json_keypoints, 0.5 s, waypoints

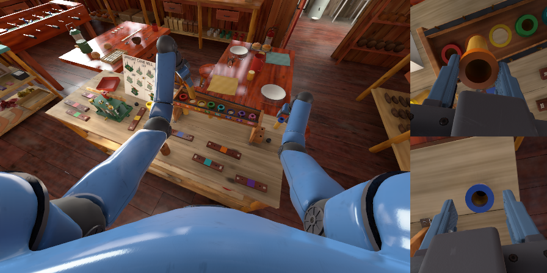R 684 -509 929, 32 -12 -94, -37 -93 0, 61. L 749 94 1145, 35 -23 -91, -79 -60 -15, 47. Base. Head 0 57. Camera 100 0 1604, 54 0 -84, 0 -100 0
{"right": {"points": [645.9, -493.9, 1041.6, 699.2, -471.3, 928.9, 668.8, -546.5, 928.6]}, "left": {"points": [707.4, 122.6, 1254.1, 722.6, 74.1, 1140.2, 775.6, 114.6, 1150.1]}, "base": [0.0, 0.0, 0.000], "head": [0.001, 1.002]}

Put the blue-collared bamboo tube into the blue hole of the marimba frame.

{"right": {"points": [649.5, -494.1, 1012.0, 701.2, -476.6, 899.1, 673.7, -543.7, 899.5]}, "left": {"points": [707.5, 122.5, 1254.2, 726.5, 76.9, 1141.0, 772.0, 111.6, 1149.4]}, "base": [0.0, -0.1, 0.001]}
